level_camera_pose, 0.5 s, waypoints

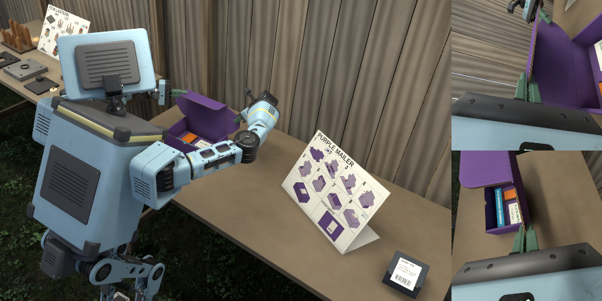R 95 1134 1643, -56 74 37, 58 3 82, 2. L -151 1074 1760, 99 8 10, -7 99 -10, 2. Base. Camera 1324, 2 62 78, 100 -4 0
R524784661444574537558503582002 L462768690599508510493599490002 B500500500

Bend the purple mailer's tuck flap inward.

R524784661444574537558504581000 L464776690594467501529585543000
